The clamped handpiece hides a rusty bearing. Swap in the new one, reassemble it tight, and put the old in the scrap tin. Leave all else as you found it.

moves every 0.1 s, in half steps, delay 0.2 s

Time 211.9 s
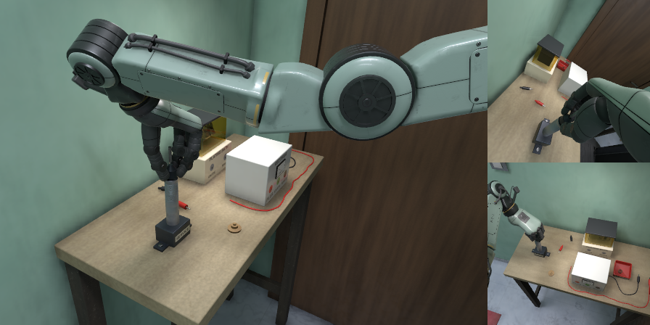C527 R469581394499600500562500578014t518538649i531573651m508570650r487552567e538528350

R499500499500458497500t500497500i500503500m500502499
R500500500499458499500t501495500i500506500m500507499r500498504
R500502500500452500500t501496500i500504499m500508499r500499506
R500502500500442500500t501499500m500507499r500499506
R500502500500434500500t501501500m500502500r500499507
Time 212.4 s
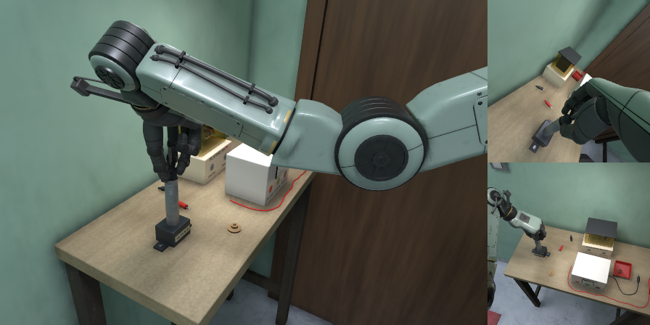C527 R469581395500600500532500595021t518535649i531576651m508574650r487552568e545543348

R501500501501428501500m500499500
R503500500501422501500m500498501r500498505
R503500503500420500500
R501500501500420500500
R501502501500422500500i500499500
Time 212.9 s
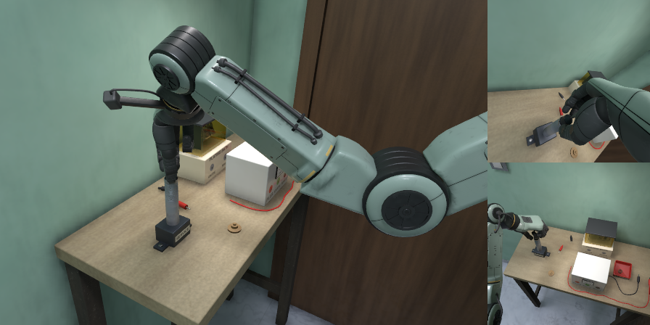C527 R469581395500600500468499595025t519534649i531578650m508579649r487549578e558560348

R500502503499422501500
R499502501497422500500
R499500501499422499500
R500500503499422499500
R500500503497422500500
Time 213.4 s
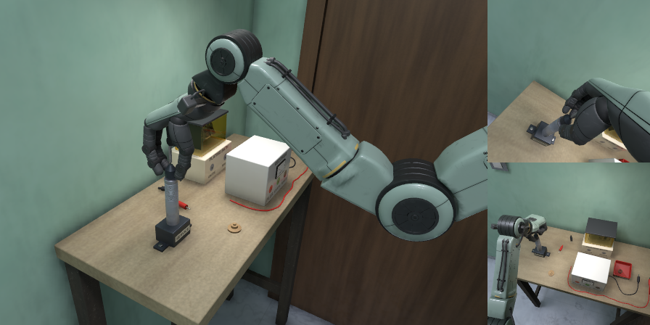C527 R469581395500600501415499553025t519534649i531577650m508578650r487548579e567566356

R500500500497422500500
R500500500497422500500
R499500501497422500500
R499500501497428500500
R501500501499434499500
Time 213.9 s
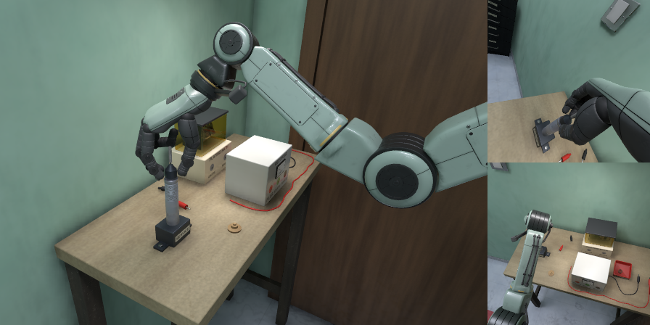C527 R469581395500600501404500474024t519534649i531577650m508578650r487548579e565559368

R500500500499440499500
R500498500499450499500
R501498499500462500500
R500498500500470500500
R500500500500470500500
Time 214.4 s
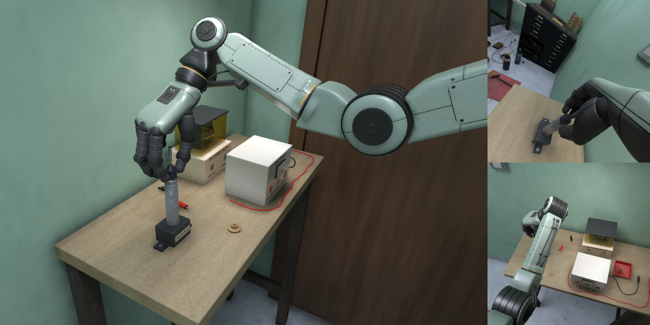C527 R468581395499600500433500426024t519534649i531577650m508578650r487548579e556542377

R500498500500470500500
R500500500500470500500
R500498500500478500500
hold
hold
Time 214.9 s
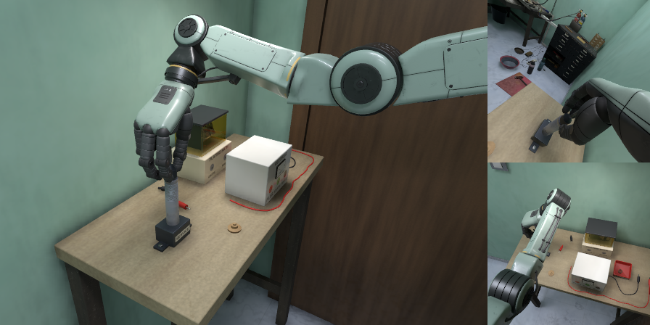C527 R468581395499600500461500408024t519534649i531577650m508578650r487548579e549527381

R500500500501502499500m500499500
R500500500500504500500t500504500i500497500m500495500
R499500499500506500500t500505500i500496500
R500500500500508500500i500496500m500495500
R500500500500512500500t500501500i500496500m500494500
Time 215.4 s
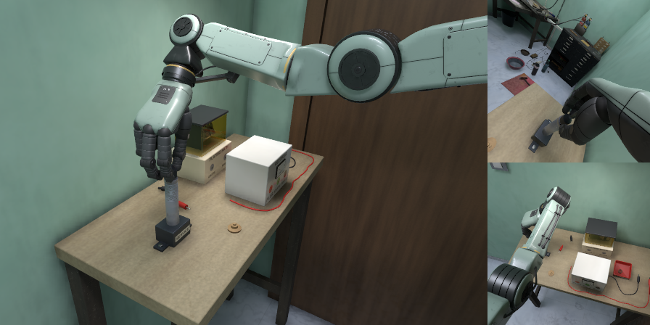C527 R469581395500600500464500407024t519534649i531577650m508578650r487548579e548524381

R500500500500518500500t500499500i500495500
R500502500500528500500i499500500m500494500
R501500501500538500500t500502500i499499500m500499500
R501500501500544500500t501509498i499497499m500497498r500500499
R501502501500544500500t502516496i499492498m500494497r500500496
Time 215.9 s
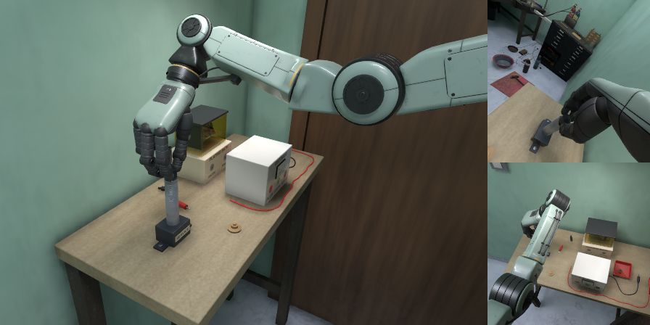C527 R468581395500600500450500414015t519536649i531572650m508569650r487548579e552534379

R501502501500548500500t503519494i499491497m500491495
R501500499500560500500r500500496
R501500499500568500500t503518495i498490497m499490496r500500497
R501500499500572500500r500500497
R500500497500574500500r500501497
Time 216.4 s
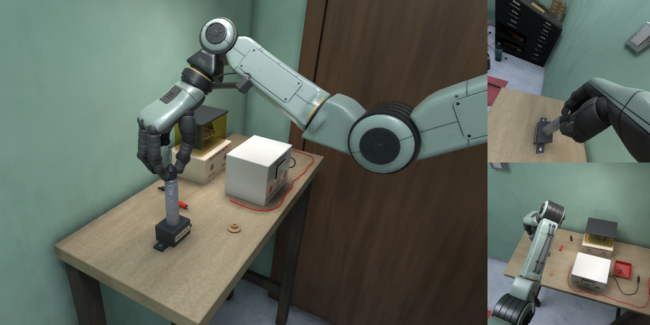C527 R469581395500600500415500447012t519539648i531572650m509569650r487548575e561552373

R500500497500576500500
R500502497500578500500t503518494r500501497
R500502497501578501500
R500500497501578499500r500501497
R499500496501578499500
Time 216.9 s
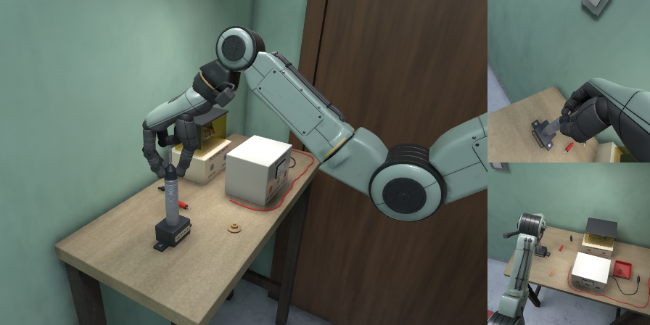C527 R469581395500600499400500508012t519539649i531572650m508568650r487549571e568564362

R499502496501578499500
R499502496501578499500r500501499
R497502497500580497500
R496502496500582497500
R496500496501582499500
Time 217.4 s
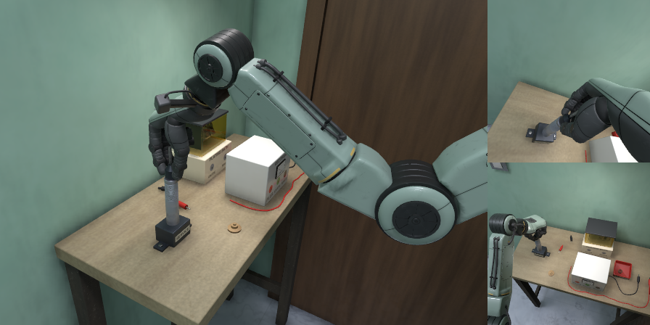C527 R469581395499600500439500579012t518539648i531572650m508568650r487551568e564565351

R496500496501576499500
R494500497500570497500
R494500497500564497500
R494500497500558497500
R496500499499546499500
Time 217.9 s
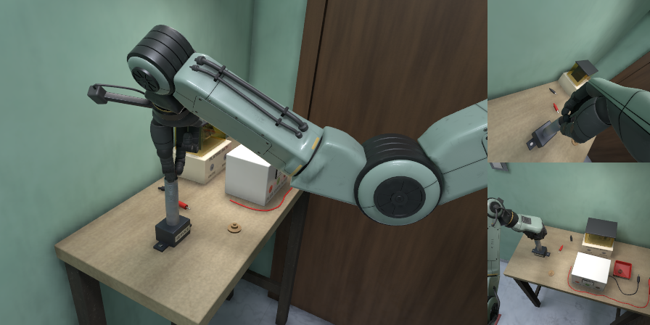C527 R469581395498600500502500600012t518539648i531571650m508568650r487551568e551552347

R496500499499536499500
R496500499499532499500
R494500500499532499500
R494500500499532499500t505518495
R496500499500526500500
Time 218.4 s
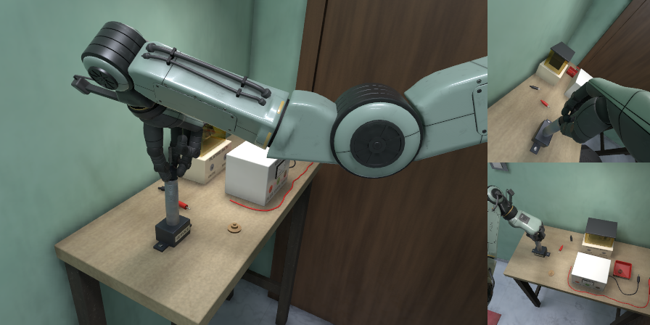C527 R469581395499600501550500587012t518539648i531571650m508568650r487551568e541536348

R496500499499514501500
hold
hold
R499502501500500500500
hold
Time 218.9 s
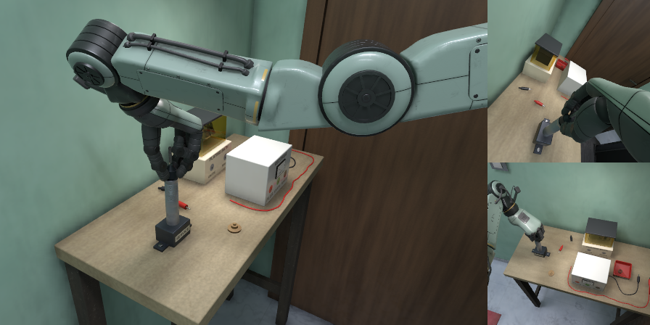C527 R469581395499600501566500576012t518539649i531572650m508569650r487551568e537525350

hold
hold
R497500500499496499500t504513497i499493498m500494497
R494500500499492499500t501504499i500498499m500498499
R494500500499488499500t500499500i500501500m500501500
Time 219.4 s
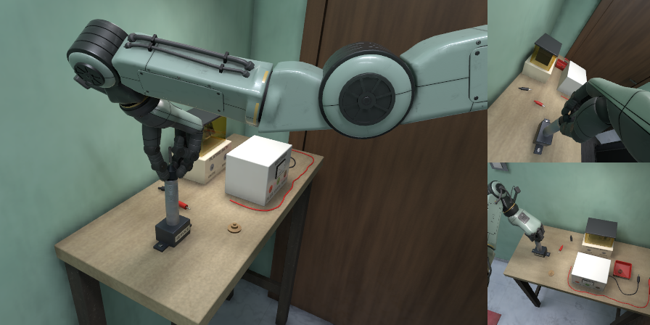C527 R469581395499600501566500575012t518539649i531572650m508568650r487551568e537526350

R494500500499482499500
R494502500499470499500t500499500i500501500m500501500
R497502500499460499500t500499500
R499500499500458500500t500496500i500503500m500502499
R500500497500458500500t501494500i500505500m500507499r500499504
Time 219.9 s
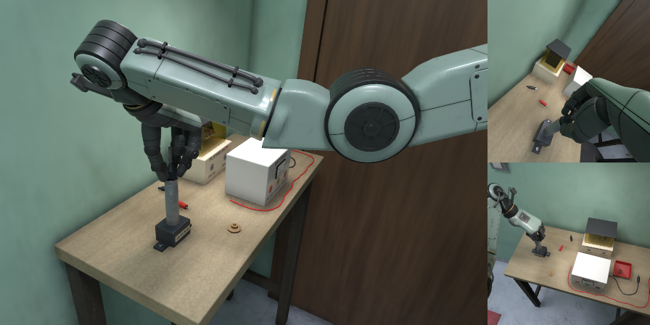C527 R469581395499600500554500584016t518537649i531573650m508571651r487551568e540533349

R500500500501452499500t501497500i500504500m500509499r500499506
R500502500501440499500t501500500r500499506
R503502500500434500500m500502500r500499507
R503500500500428500500m500498500r500499506
R501500501500422500500r500499505
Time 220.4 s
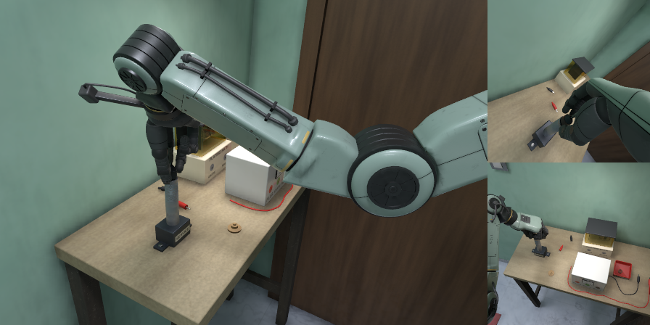C527 R468581394500600500504500600027t519533649i531578650m508580650r487550574e550551347

R500502503500420500500
R500502500500420500500r500499501
R501500501499422501500
R500500503499422501500
R500502503499422501500
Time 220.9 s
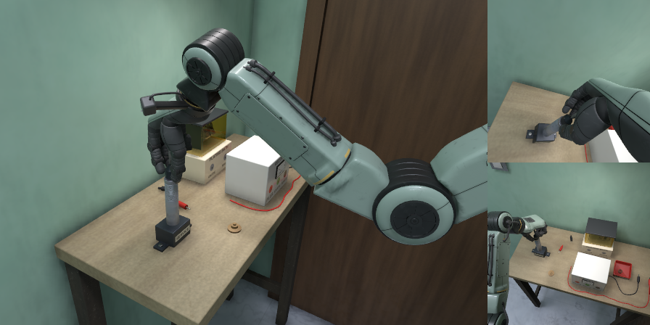C527 R469581395500600501435500576025t519534649i531578650m508578650r487549579e563564351

R500500503497422500500
R500500500499422499500
R499500501499422499500
R499502501497422500500
R500500503497422500500
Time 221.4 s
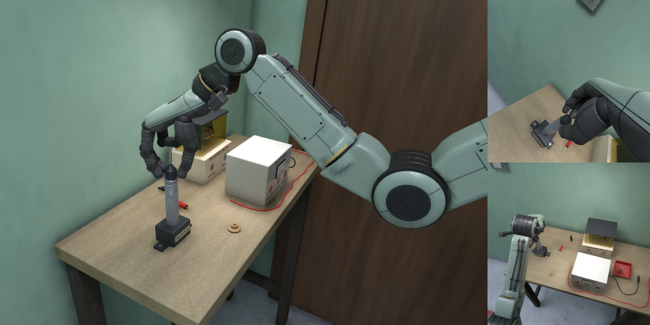C527 R469581395500600501401500511025t519534649i531578650m508578650r487548580e568565361

R501500501497422500500
R500500500499428499500
R500500500499434499500
R500498500499438499500
R500498500499450499500
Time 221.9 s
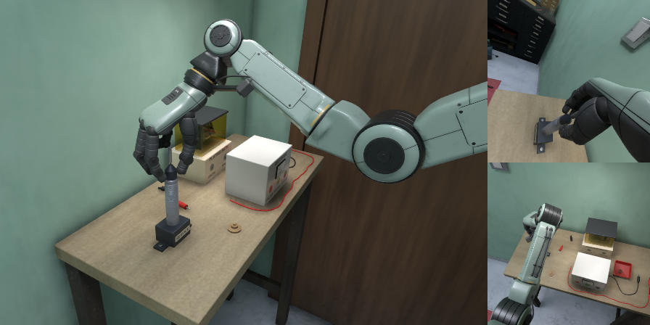C527 R469581395499600501415500448025t519534649i531578650m508578650r487548580e561553373

R500498500499464499500
R500500500500470500500
R500500500500470500500
R500498500500470500500
R500498500500470500500
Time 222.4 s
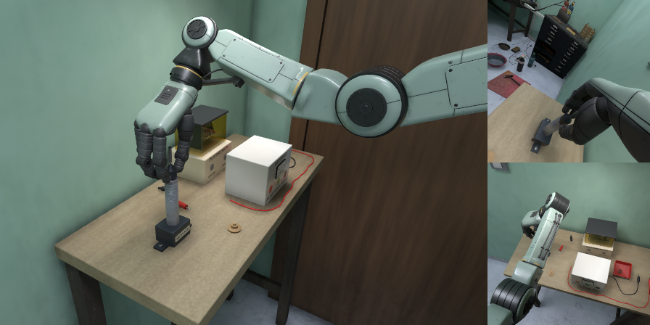C527 R468581395499600500448500414025t519534649i531578650m508578650r487548580e553537379

R500500500500478500500
hold
hold
R500498500500502500500t500501500i500498500
R500498500500504500500t500505500i500494500m500496500
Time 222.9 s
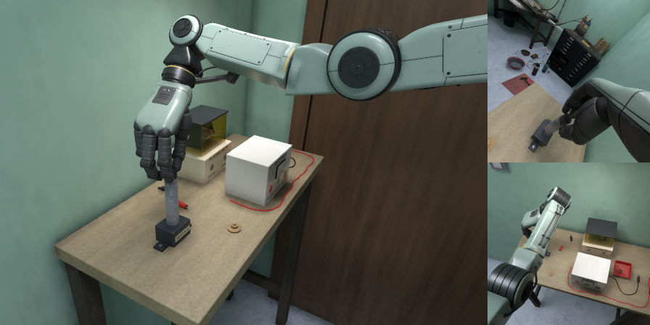C527 R468581395499600500465500406025t519534649i531578650m508578650r487548580e548523381

R500500500500506500500i500493500m500495500
R500500500500508500500t500505500i500493499
R500500500500512500500t501500500i500498499m500495500
R500502500500518500500m500495500
R500502500500528500500
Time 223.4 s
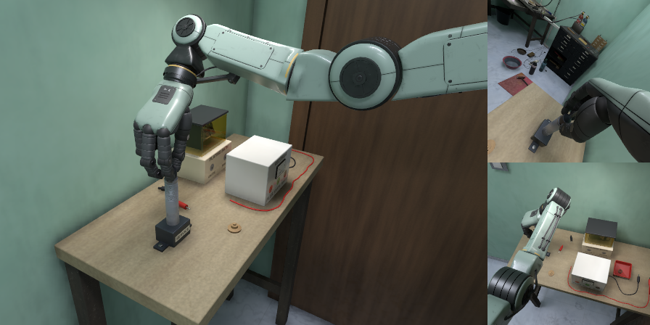C527 R468581395499600500460500408016t519538649i531573651m508573650r487548580e549527380

R500500500500538500500m500495500
R501500501500542500500t500505499i499498499m500499499
R501500501500544500500t501512497i499495499m500496498r500500498
R503500500500550500500t502518495i498492498m500494496r500500496
R501500499500560500500t502519494i498491497m500492496
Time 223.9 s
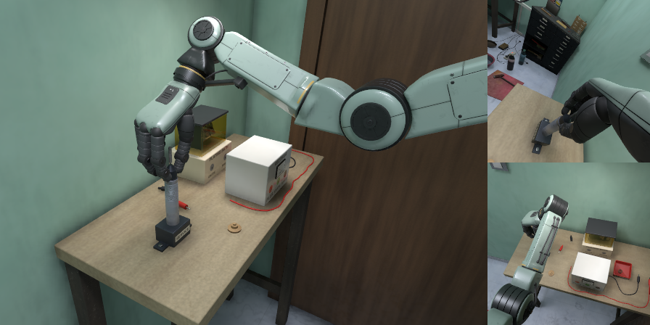C527 R468581395500600500433500426015t519537649i531573650m508569650r487548579e556541377

R501500499500566500500i498490497m500491496r500500496
R501500499500572500500t503518495r500500497
R500500497500576500500m499491496r500500497
R500500497500576500500r500501497
R500500497500576500500
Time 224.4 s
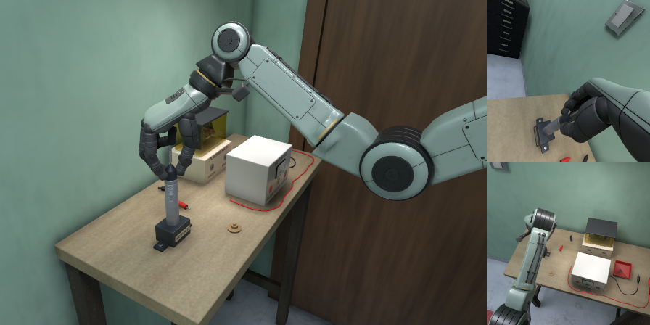C527 R469581395500600500402500479012t518539648i531572650m509569650r487548574e565558369

R500500497500578500500r500501497
R499500496501578499500
R499500496501578499500t504518494r500501497
R497500497501578499500
R497500497501580499500
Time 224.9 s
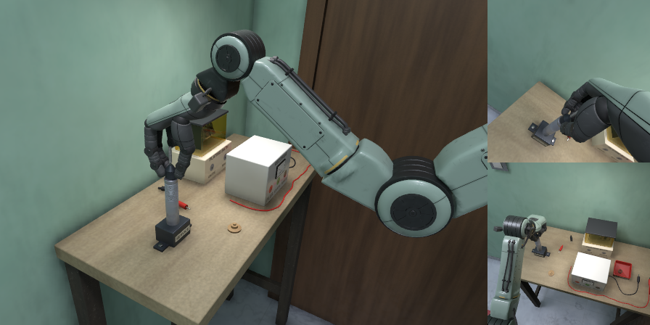C527 R469581395499600499410500544012t518539649i531572650m508569650r487549570e568566357

R497500497501580499500r500502499
R496500496501580499500
R496500496500582497500
R494500497500578497500
R494500497501570496500
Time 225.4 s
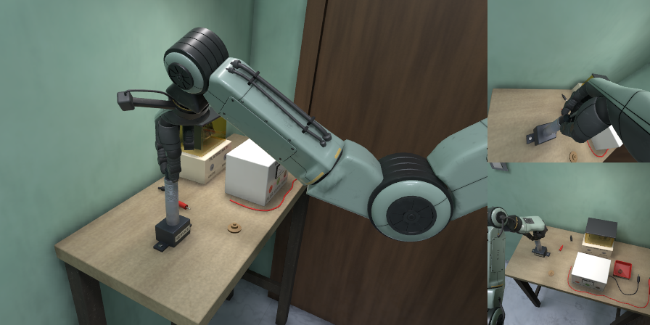C527 R469581395498600499473500596012t518539648i531572650m508569650r487552567e560561349

R494500497500564497500
R496500499501558499500
R496500499501546499500
R496500499499536499500
R494500500499532499500t506518495
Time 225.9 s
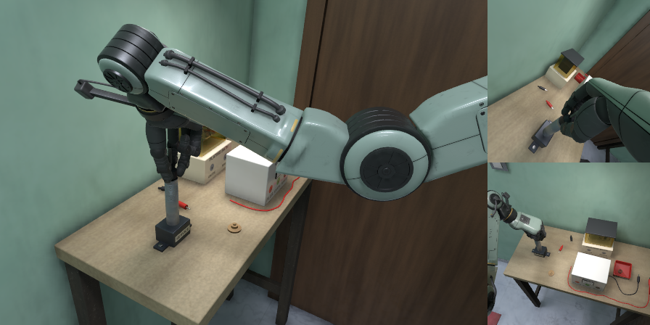C527 R469582395499600501535499594012t518539648i531572650m508569650r487552567e546545347

R494500500499532499500
R494500500499532499500
R494500500499526499500
R496500501497514500500
hold
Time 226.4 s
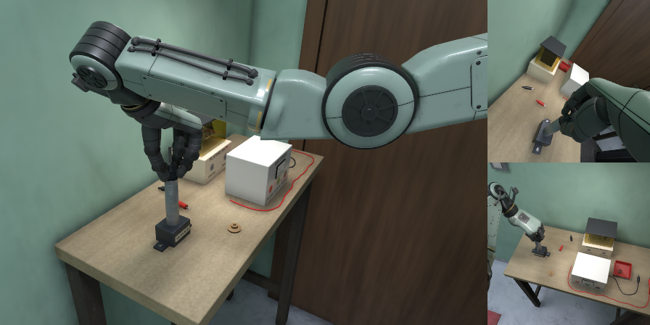C527 R469581394500600501562499578012t518539649i531572650m508569650r487552567e538529349

hold
R499502501500500500500
hold
hold
hold
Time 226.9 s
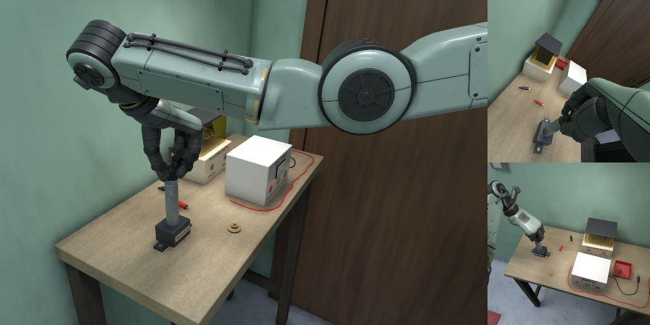C527 R469582394499600501566500575012t519539649i531572650m508569650r487552567e536525350

R496500501499496499500t504513497i499493498m500494498
R494500500499492499500t501504499i500498499m500498499
R494500500500488500500t500499500i500501500m500501500
R496500501500482500500
R497500500499470499500t500499500i500501500m500501500
R499500499499462499500t501499500i500501500
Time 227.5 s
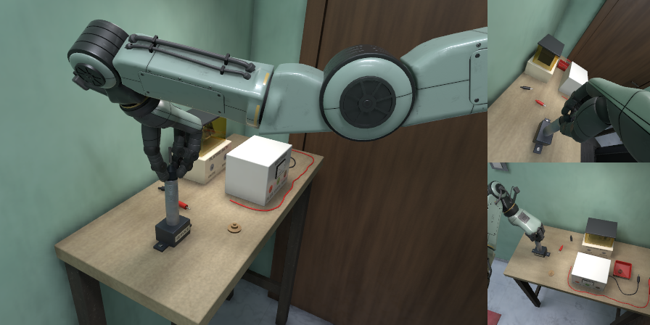C527 R469581395499600500562500578014t518538649i531573650m508570650r487552567e537528350

R500500500501458499500t501497500i500503500m500502499
R500500500501456499500t501495500i500504500m500507499r500498504
R500502500500452500500t500497500m501508499r500499506
R500502500500442500500t500499500r500499506
R503502500500434500500m500501501r500499507
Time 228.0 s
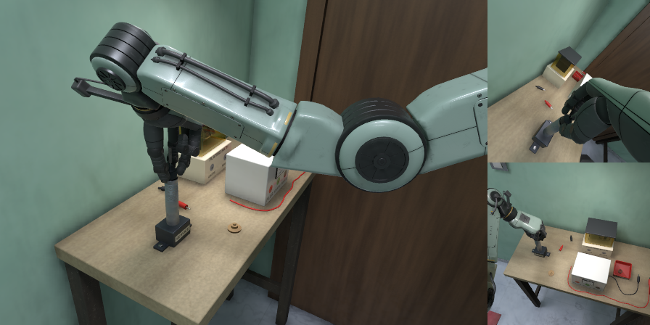C527 R469581395500600500536500593019t519536649i531575650m508573650r487552567e545544348

R503500500500428500500
R501500501500424500500r500498505
R500500503500420500500m500499500
R500502500500420500500
R501502501500422500500r500500501
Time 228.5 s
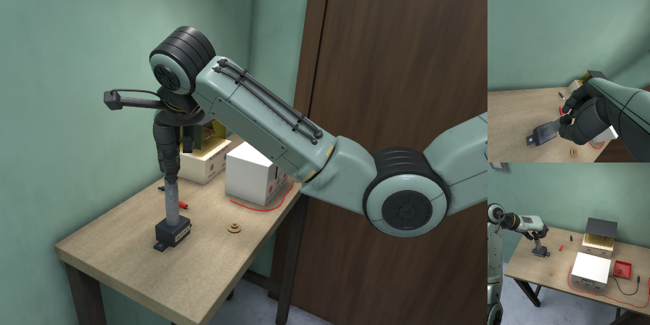C527 R469581395500600500469500595025t519534649i531578650m508578650r487549578e558560348

R501500501499422501500
R500500500499422501500
R499500501499422501500
R500502503499422499500
R500502503499420499500
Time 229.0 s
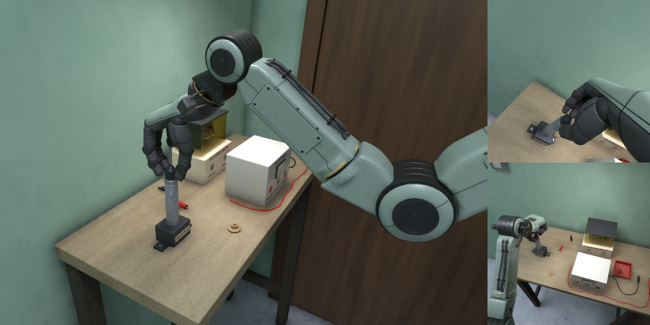C527 R469581395500600501412499547025t519534649i531578650m508578650r487549580e567566356

R499500501497420500500
R499500501497422500500
R499500501497424500500
R500500500497428497500
R501500501499434499500
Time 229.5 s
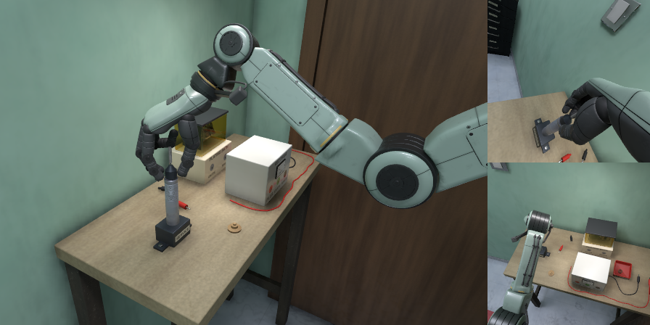C527 R469581395499600501404500473025t519534649i531578650m508578650r487549580e565559368

R500498500499440499500
R500498500499452499500
R500498500500462500500
R501500499500468500500
R500498500500470500500
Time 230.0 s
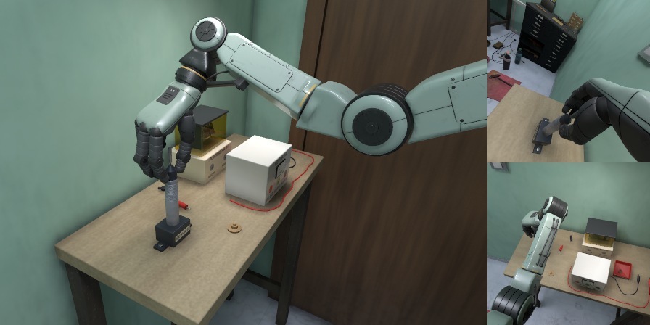C527 R468581395500600500433500426025t519534649i531578650m508578650r487549580e556542377

R499498501500470500500
R500500500500470500500
R500500500500478500500
hold
hold
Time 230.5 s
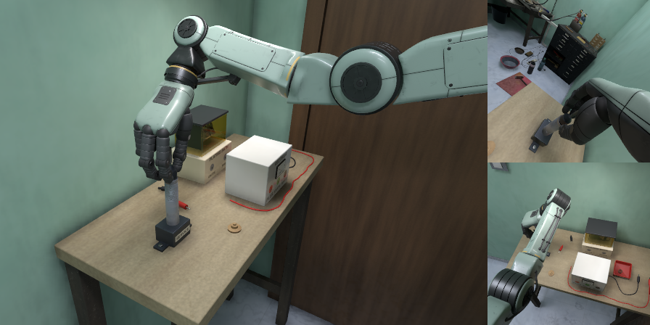C527 R468582395499600500461500408025t519534649i531578650m508578650r487549580e549526380

hold
R500500500500502500500t500503500i500497500m500497500
R501500499500504500500t500506500i500494500m500495500
R501500499500506500500i500494500m500495500
R500500500500508500500t500505500i500493500m500494500
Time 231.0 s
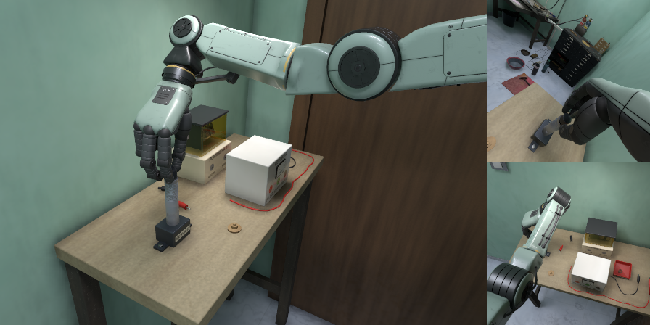C527 R468582395499600500465500406024t519534649i531577650m508577650r487549580e548523381

R500500500500512500500t501500500i500498500m500494500
R500500500500518500500
R500502500500528500500t501503499i499497499m500499499
R500500500500538500500t501511497i499493498m500497498r500500499
R500500500500542500500t501517495i498490497m500495497r500500496
